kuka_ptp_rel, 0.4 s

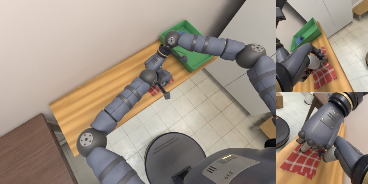R joints 80 24 -89 66 117 -66 -68, 580 -50 50, 0 0 -100, -19 98 0, 0, tips 16 39 123, 24 54 124, 8 53 124, -10 43 56, -22 41 51. L joints 77 21 -89 91 86 -50 -13, 504 -63 50, 0 0 -100, -17 99 0, 0, tips 16 -43 122, 22 -50 124, 5 -54 125, -10 -43 56, -22 -42 51. Torso joints 640. Base. Camera 303 191 751, 31 -16 -94, -48 -88 -1

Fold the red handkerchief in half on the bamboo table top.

R: PTP_REL {A1 4.72, A2 -2.82, A3 0.99, A4 5.60, A5 -1.06, A6 1.97, A7 12.30}
R: SET_thumb({thumb_x 0.4, thumb_y 1.2, thumb_z 0.0})
R: SET_middle({middle_x 0.1, middle_y -1.0, middle_z 0.1})
L: PTP_REL {A1 4.59, A2 9.57, A3 3.51, A4 9.54, A5 5.62, A6 -6.26, A7 -1.51}
L: SET_thumb({thumb_x 0.4, thumb_y -3.8, thumb_z -1.9})
L: SET_index({index_x -0.1, index_y 2.0, index_z -0.6})
L: SET_middle({middle_x -0.4, middle_y 2.4, middle_z -1.0})
